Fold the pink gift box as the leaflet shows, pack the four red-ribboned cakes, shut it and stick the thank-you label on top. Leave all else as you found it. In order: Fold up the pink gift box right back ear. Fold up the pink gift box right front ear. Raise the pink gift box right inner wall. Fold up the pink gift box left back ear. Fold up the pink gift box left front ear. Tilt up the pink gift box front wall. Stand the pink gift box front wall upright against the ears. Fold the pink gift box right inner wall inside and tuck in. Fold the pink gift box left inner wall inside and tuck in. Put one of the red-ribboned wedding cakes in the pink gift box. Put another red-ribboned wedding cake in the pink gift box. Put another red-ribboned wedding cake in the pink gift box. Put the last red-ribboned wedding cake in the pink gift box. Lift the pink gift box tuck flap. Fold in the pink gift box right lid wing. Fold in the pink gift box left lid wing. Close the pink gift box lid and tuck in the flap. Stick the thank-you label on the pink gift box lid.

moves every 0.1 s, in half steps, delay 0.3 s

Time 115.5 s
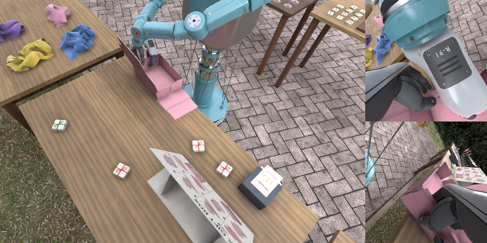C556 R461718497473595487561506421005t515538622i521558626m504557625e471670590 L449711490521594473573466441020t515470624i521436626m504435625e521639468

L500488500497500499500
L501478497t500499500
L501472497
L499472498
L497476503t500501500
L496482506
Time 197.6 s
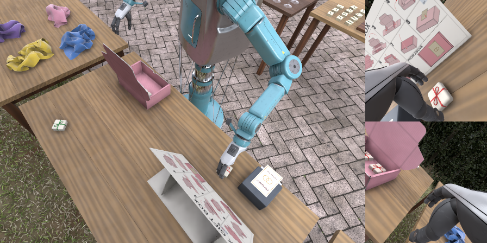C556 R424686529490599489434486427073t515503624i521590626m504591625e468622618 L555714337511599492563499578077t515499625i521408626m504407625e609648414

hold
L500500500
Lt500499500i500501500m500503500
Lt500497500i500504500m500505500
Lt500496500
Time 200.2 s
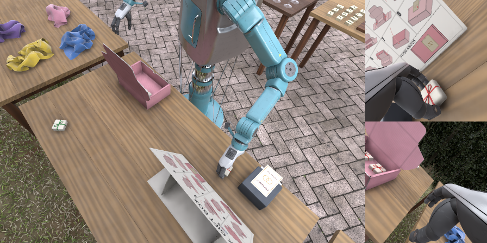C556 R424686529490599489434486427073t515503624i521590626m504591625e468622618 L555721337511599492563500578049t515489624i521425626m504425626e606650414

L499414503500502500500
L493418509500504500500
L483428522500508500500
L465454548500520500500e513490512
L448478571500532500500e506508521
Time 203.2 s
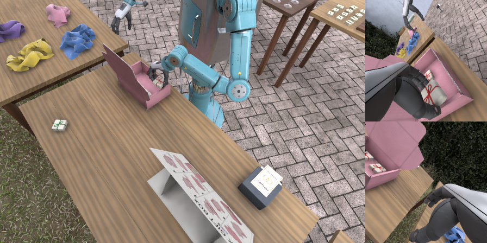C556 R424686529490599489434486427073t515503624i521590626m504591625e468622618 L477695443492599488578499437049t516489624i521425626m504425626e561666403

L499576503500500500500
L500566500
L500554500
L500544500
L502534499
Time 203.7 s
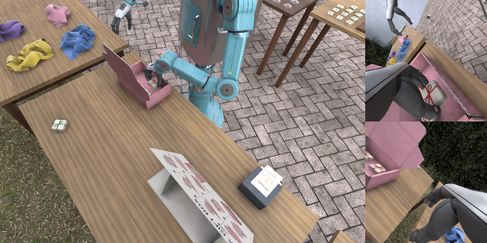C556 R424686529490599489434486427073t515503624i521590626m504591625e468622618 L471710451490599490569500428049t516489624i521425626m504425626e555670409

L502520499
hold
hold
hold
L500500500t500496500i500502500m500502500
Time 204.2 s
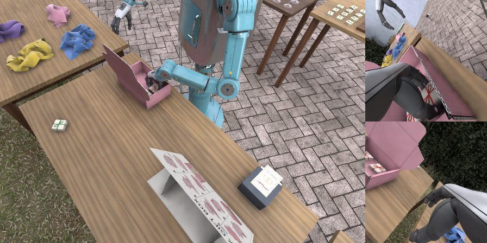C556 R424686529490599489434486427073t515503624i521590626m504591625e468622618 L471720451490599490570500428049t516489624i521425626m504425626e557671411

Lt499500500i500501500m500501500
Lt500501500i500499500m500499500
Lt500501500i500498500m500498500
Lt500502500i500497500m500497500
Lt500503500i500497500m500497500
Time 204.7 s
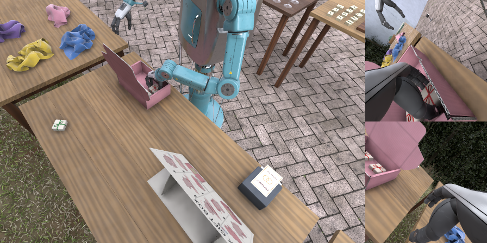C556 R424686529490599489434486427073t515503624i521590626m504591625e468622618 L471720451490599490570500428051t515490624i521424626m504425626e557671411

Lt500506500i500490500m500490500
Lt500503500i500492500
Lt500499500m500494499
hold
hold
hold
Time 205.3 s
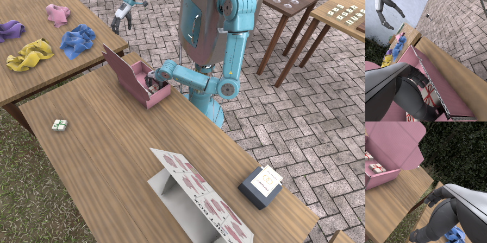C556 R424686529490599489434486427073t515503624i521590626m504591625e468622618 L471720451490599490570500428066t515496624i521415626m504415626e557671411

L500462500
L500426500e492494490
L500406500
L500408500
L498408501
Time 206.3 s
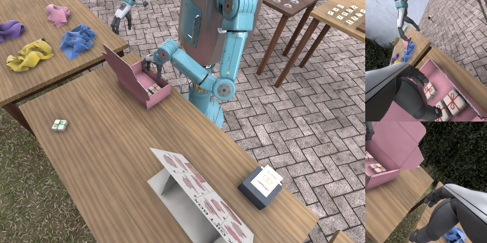C556 R424686529490599489434486427073t515503624i521590626m504591625e468622618 L471691451490599490570500428065t515493624i521414626m504413625e551668406

L500498500
hold
hold
hold
hold
B500504500
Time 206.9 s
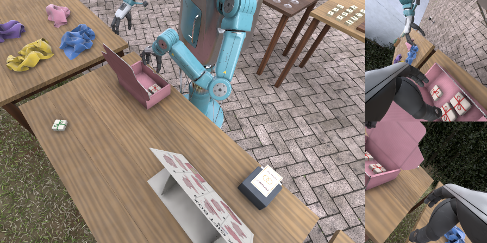C556 R424686529490599489434486427073t515503624i521590626m504591625e468622618 L471682451490599490570500428065t515493624i521414626m504413625e545666404

B498510500
B496516500
B495523500
B494530500
B492536500
B491541500
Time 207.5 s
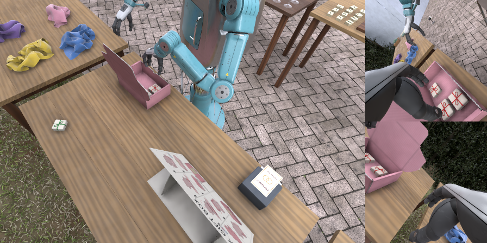C556 R427686525490599489434486427073t515503624i521590626m504591625e470622615 L474682447490599490570500428065t515493624i521414626m504413625e547666401

B490547500
B488552500
B487556500
B487560500
B487563500
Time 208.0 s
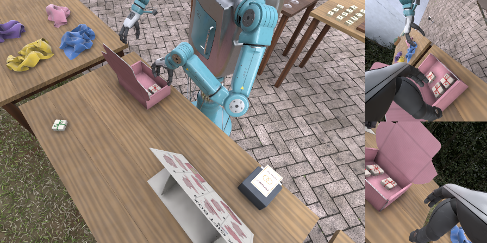C556 R439687507490599489434486427073t515503624i521590626m504591625e482622598 L487682429490599490570500428065t515493624i521414626m504413625e559666384

B486566499
B485568499
B484570500
B484570500
B485570500
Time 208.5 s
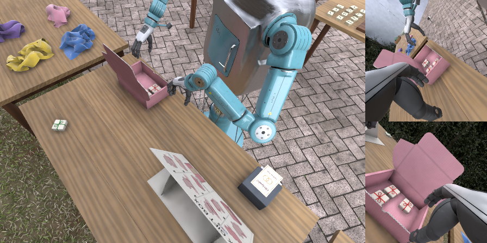C556 R459687478490599489434486427073t515503624i521590626m504591625e501622570 L506682400490599490569500428065t515493624i521414626m504413625e578666356

B485570500
B485569500
B485567500
B486564500
B486561500
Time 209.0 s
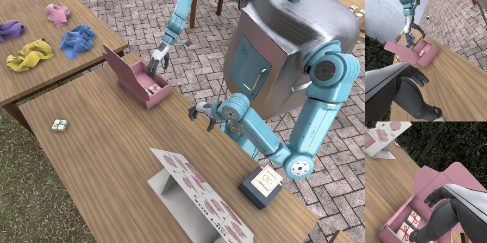C556 R482687445490599489434486427073t515503624i521590626m504591625e524622538 L529682367490599490569500428065t515493624i521414626m504413625e601666323

B487558500
B488554500
B490548500
B491543500
B492538500
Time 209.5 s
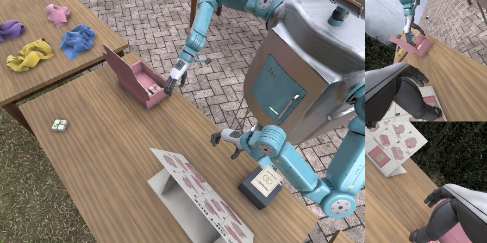C556 R502686417490599489434486427073t515503624i521590626m504591625e544622508 L549682339490599490569500428065t515493624i521414626m504413625e621666294

B493532500
B494525500
B496519500
B497512499
hold
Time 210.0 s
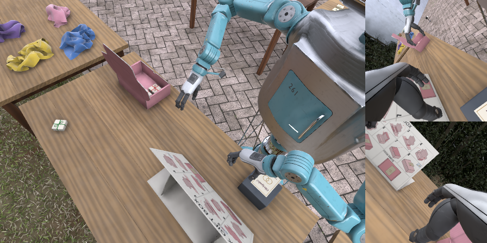C556 R514686399490599490434486427073t515503624i521590626m504591625e557622489 L561682321490599490569500428065t515493624i521414626m504413625e634666275

hold
hold
hold
hold
hold
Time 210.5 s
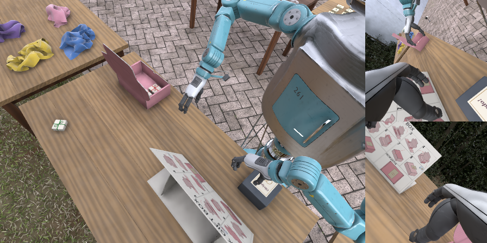C556 R517686396490599489433486427073t515503624i521590626m504591625e561622485 L563682318490599490569500428065t515493624i521414626m504413625e637666270

hold
hold
R500508500e502514499 L500508500e498500488
R500526500e504536500 L500524500e494506474
R500542500e504554500 L499542498e493516466
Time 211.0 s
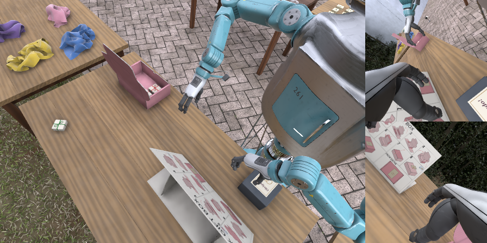C556 R516686396490599489433486427073t515503624i521590626m504591625e561622485 L563682318490599490569500428065t515493624i521414626m504413625e637666270

R499550498e504560500 L500552500e494524468
R499548498e503558501 L500550500e491526471
R500540500e503550501 L500540500e488526475
R500524500e503538503 L500522500e487516477
Re505520502 Le492502484
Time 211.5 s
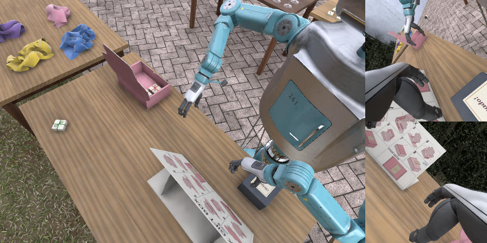C556 R516696396491599489433486427073t515503624i521590626m504591625e562631485 L563691318490599490569500428065t515493624i521414626m504413625e636669265

hold
hold
hold
hold
R500500500 L516498458506502493500t500502500i500497499m500497500
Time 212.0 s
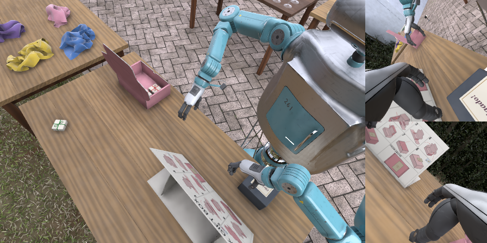C556 R517699396490599489434485427073t515503624i521590626m504591625e562639485 L563695318490599490569500428065t515493624i521414626m504413625e634672260

L531494413512504487500t500506500i500494499m500494500
L539490391513504484500
L538490391513504484500
L536490394513504484500
L536490394515504483500
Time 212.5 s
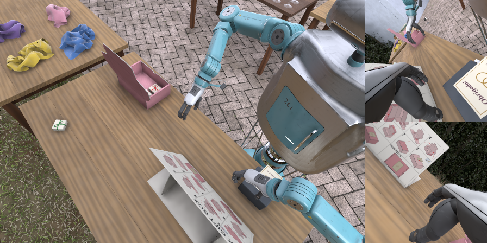C556 R517700396490599489434486427073t515503624i521590626m504591625e562639485 L568694307496600496568500427073t515497625i521409625m504409625e640667254

L536490394515504483500
L534492393515502483500
L531496392512496487500
L524500390510490488500
L515506389507482491500
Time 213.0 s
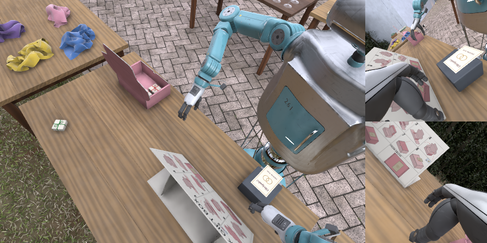C556 R517700396490599489434486427073t515503624i521590626m504591625e562639485 L578692279510599508565500424077t515499624i521408625m504408625e656649243

L504510393504474494500
L488514408500468496500
L475514428499466498500
L468514450496464500500
L470512467492462501500
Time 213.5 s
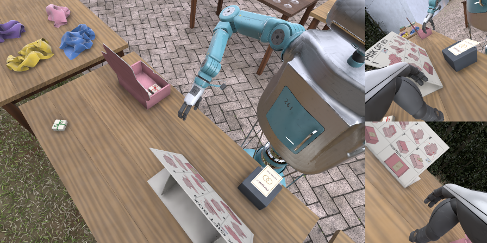C556 R516700396490599489433486427073t515503624i521590626m504591625e562639485 L582692252515597518576500435077t515499624i521408625m504408625e660642241

L467510476492460501500
L464508479492460501500
L461510481492460501500
L459512482493460503500
L457512482493462503500
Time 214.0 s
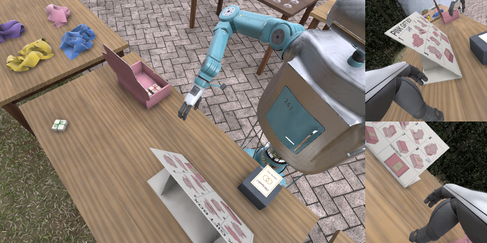C556 R517700396490599489433486427073t515503624i521590626m504591625e562639485 L574696241509598519593498464077t515499624i521408625m504408625e659644242

L455512483493462503500
L455512483492460501500
L457512482492460501500
L458512484493460503500
L458510486493464503500
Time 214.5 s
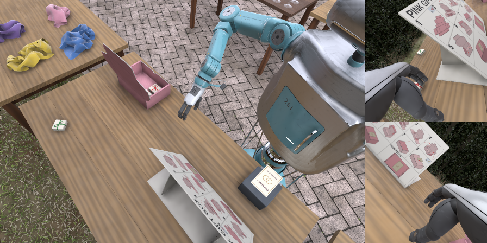C556 R516700396490599489433486427073t515503624i521590626m504591625e562639485 L563699235502599514600498499077t515499624i521408625m504408625e656646242

L473506491494476502500
L490502495
hold
hold
hold
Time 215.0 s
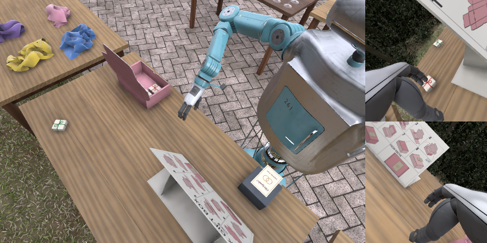C556 R516700396490599489433486427073t515503624i521590626m504591625e562640485 L553701232498600509596500527077t515499624i521408625m504408625e649652244

L473516474497498499500
L446532450497496499500
L431540439497494499500
L430538441497492499500
L435538465493486498500
L443540490490480497500
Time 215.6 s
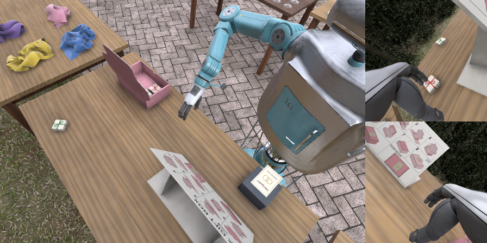C556 R517700396490599489433486427073t515503624i521590626m504591625e562639485 L548704227498600508596500528077t515499624i521408625m504408625e643655246

L457540510490478497500
L470540522490478497500
L486540518
L495540508
L502526499
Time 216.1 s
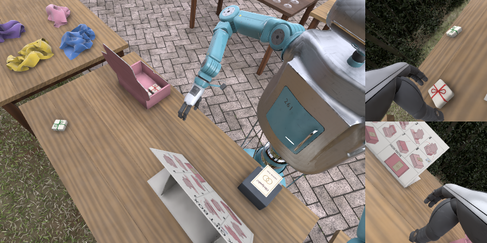C556 R516700396490599489433486427073t515503624i521590626m504591625e562640485 L533714220500600503591499541077t515499624i521408625m504408625e623659252

L500510500
hold
Lt500497500i500505500m500503500
Lt500495500i500507500m500505500
Li500507500m500505500
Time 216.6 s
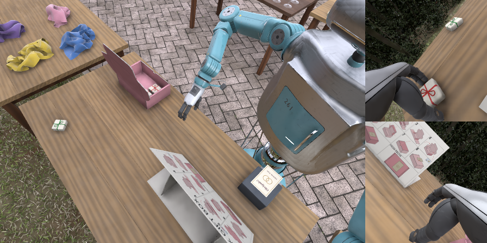C556 R517700396490599489433486427073t515503624i521590626m504591625e562640485 L531722222500600500589500546077t515499624i521408625m504408625e621662255

Lt500495500i500507500m500505500
L500500500500498500500t500496500i500506500m500505500
Lt500496500i500506500m500505500
Lt499496500i500505500m500505500
Lt499496500i500505500m500505500
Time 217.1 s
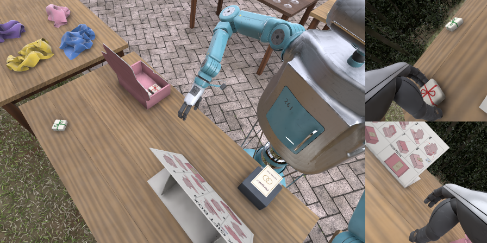C556 R517700396490599489433486427073t515503624i521590626m504591625e562639485 L531721222500600500589500546063t516493624i521417625m504414625e621662255

Lt500496500i500505500m500505500
Lt500501500i500499500m500505500
Lt500501500m500505500
Lt500499500i500500501m500499500
Lt500494500i500503500m500499500
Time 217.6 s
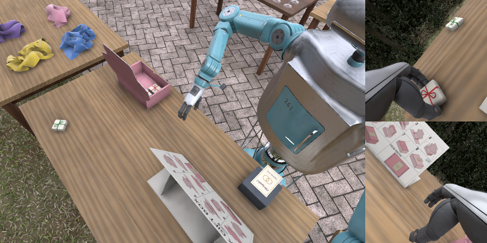C556 R517700396490599489433486427073t515503624i521590626m504591625e562639485 L531721222500600500588500547052t515490624i521423625m504422625e621662256

Lt501491500i500505500m500501500
hold
Li500505499m500504499
hold
hold
L506486493503504501500
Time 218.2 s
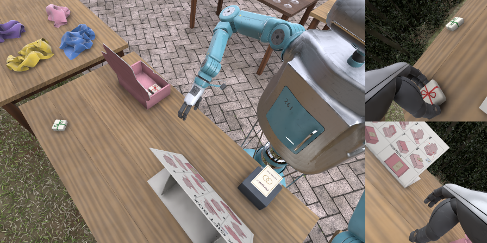C556 R517700396490599489433486427073t515503624i521590626m504591625e562639485 L531721222500600500588500547050t515488625i521423626m504422625e621662256

L514474486508510503500
L529476474516518507500
L540486472521524509500
L551488489517530506500
L555486515508536503500t499493499
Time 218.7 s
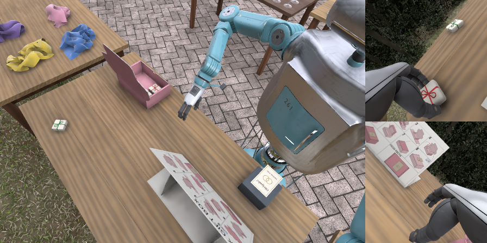C556 R516700396490599489433486427073t515503624i521590626m504591625e562639485 L532719221499600502590500544050t515488625i521424625m504423625e622661254

L559482537501540502500
L561480547500540500500
L563480553499540498500
L563482553499540498500
L563482553500540500500
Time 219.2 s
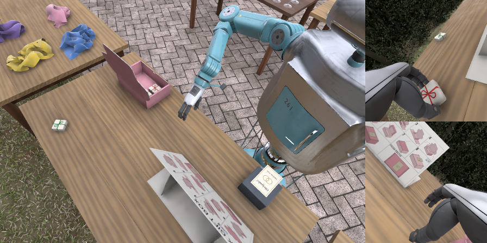C556 R516700396490599489433486427073t515503624i521590626m504591625e562639485 L545715221497599513598501517050t515488624i521424625m504423625e634659249

L563482553500540500500
L561478554499538498500
L562476555499538498500
L565472557501540497500e548456486
L568468560503540497500
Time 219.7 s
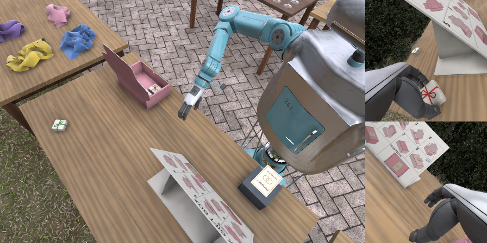C556 R517700396490599489433486427073t515503624i521590626m504591625e562639485 L561710235501599512598501482050t514488624i521424625m504423625e651655246

L567464562505540496500
L564460565507540495500
L550462569507538495500
L533466575505538496500
L508474587499532503500
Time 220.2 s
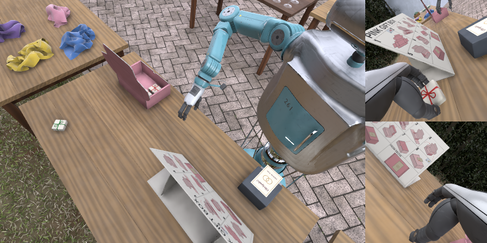C556 R517700396490599489434486427073t515503624i521590626m504591625e562640485 L578702249507599511586499449050t514488624i521424625m504423625e663643242

R500496500t500503500i500498500m500497500 L483480596495526508500
R499476503498494501500t500508500i500492500m500492500 L463490600492520512500t501493500
R494454502497488503500t500512500i500489500m500488500 L449496595492518512500
R493442503497484503500t500511500i500489500m500489500 L442498593492516512500
R493444503496486501500t501508500i500495500m500497500 L443498586492514512500
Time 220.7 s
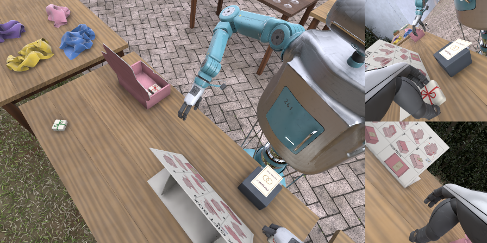C556 R517699396490599489433486427072t515504624i521590626m504590625e562639485 L584694270509599508567500426050t514488624i521424625m504423625e664640242

R496464501498490501500t500499500m500498500 L464498557495508508500
R498486501t500499500i500499500 L485500523
Rt501511499i500491499m500494499
Rt500502500i500498500m500498500
Rt500506499i500496499m500497499
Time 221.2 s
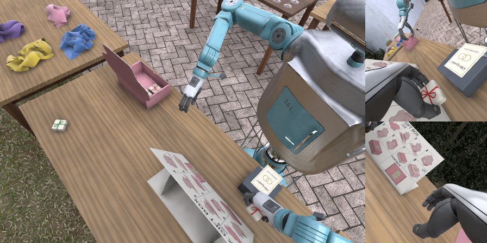C556 R515687396490599486442483420047t515516625i521578626m504579626e562630488 L571694292500600500556500417050t515488625i521424625m504423625e648657247

Rt499496500i500504500m500501500
Ri500503500
B500497501
B499491503
B499485504
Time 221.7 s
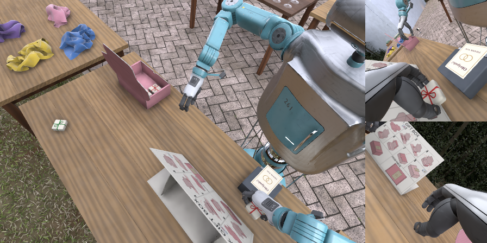C556 R515687396490599486442483420038t515521624i521573625m504575625e562630488 L571694292500600500557500417050t515488625i521424625m504423625e648657247

B498479506
B497473508
B497468510
B497463511
B497457512
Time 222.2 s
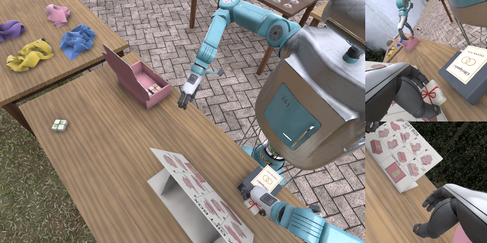C556 R513687400490599486443483419043t515518624i521576625m504576625e559630492 L570694297500600500558500418050t515488625i521424625m504423625e648657253

B496452514
B495448515
B495444517
B495441518
B495437519
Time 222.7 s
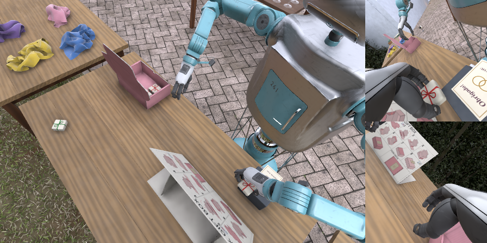C556 R505687415491599486447483417044t515518624i521576625m504576625e547630509 L567694314500600500561500421050t515488625i521424625m504423625e647657274

B495434519
B495432520
B495430521
B495428521
B494428521
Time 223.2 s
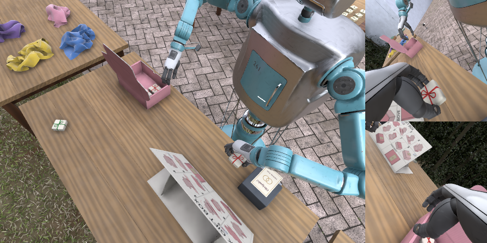C556 R492687438492599485453483414044t515518624i521576625m504576625e528630534 L561694341500600500566500425050t515488625i521424625m504423625e643657306

B494427521
B494427522
R500500500 B495428522
B495429521
B495431520
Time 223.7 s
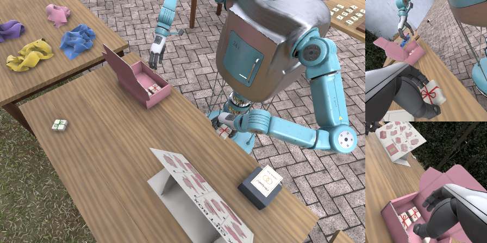C556 R475687463493599484460483410044t515518624i521576625m504576625e502630562 L551694372500600500572500431050t515488625i521424625m504423625e635657344

B494433520
B495435519
B495438518
B495442517
B495446516
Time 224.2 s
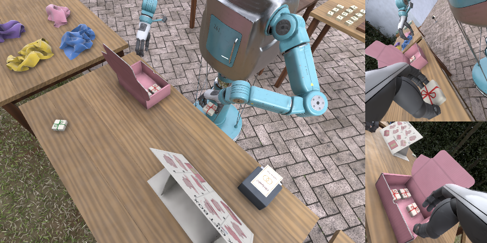C556 R456687487494599484467483407044t515518624i521576625m504576625e475630587 L538694402500600500577500437050t515488625i521424625m504423625e625657380

B496450515
B497455514
B497460512
B497465510
B497470509
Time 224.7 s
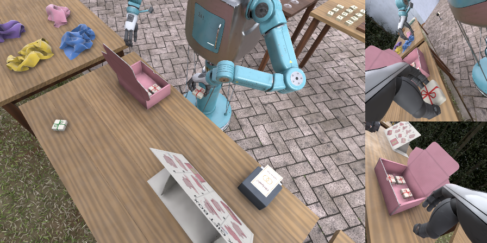C556 R439687505495599483473483405044t515518624i521576625m504576625e452630606 L527694426500600500581500442050t515488625i521424625m504423625e615657409

B498476507
B498482505
B499488504
B499494502
hold
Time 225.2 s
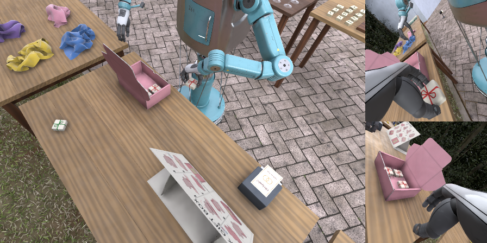C556 R428687514496599483477483404044t515518624i521576625m504576625e437630617 L519694439500600500584500445050t515488625i521424625m504423625e608657426

hold
hold
hold
L493500503
L460500518500504500500
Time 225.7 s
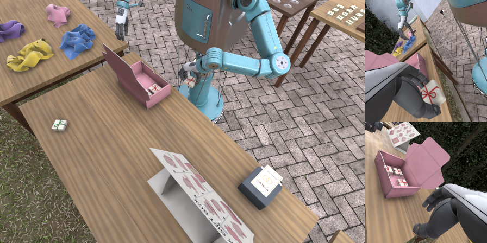C556 R427687516496599483478483404044t515518624i521576625m504576625e435630618 L518694441500600500584500446050t515488625i521424625m504423625e607657429

L423502534500508500500
L401502542500510500500
L399502543500510500500
L401500542500510500500
L401500544498510501500
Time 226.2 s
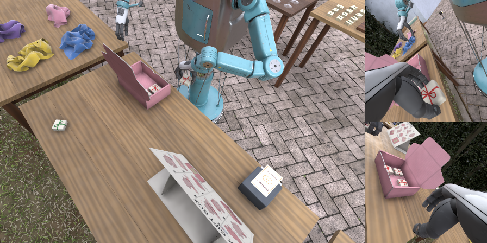C556 R427687516496599483477483404044t515518624i521576625m504576625e435630618 L510694444500600500582500443050t515488625i521424625m504423625e598662429

L399502545498510501500
L399502545501510502500
L401502542501510502500
L402502542501510502500
L401504542499510503500
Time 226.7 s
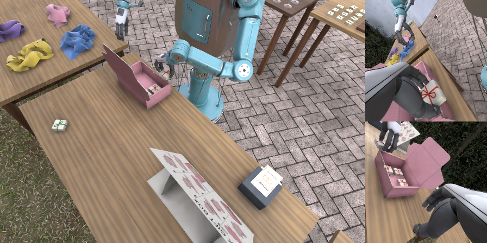C556 R426687516496599483477483404044t515518624i521576625m504576625e435630618 L484695456501600500577499436050t515488625i521424625m504423625e568667431

L406512540499510503500
L434536530500508500500
L467560515
L489576504
L498578501
